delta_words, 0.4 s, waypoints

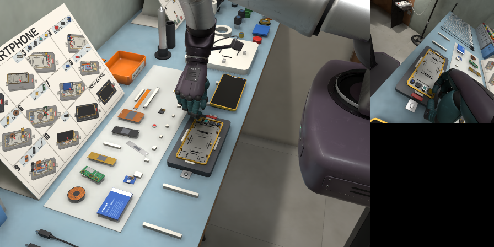R 46 645 770, 13 99 2, -35 6 -94, 6, tips 18 32 107, 18 62 108, 6 44 74, -10 40 66, -21 39 59. Camera 674, 0 66 75, 100 -1 0

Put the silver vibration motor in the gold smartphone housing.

R left 132 down 5 near 11 tipnear 4 ccw 1 tipleft 1 close 3t500501499i500498499m501500500r501500500l500500501
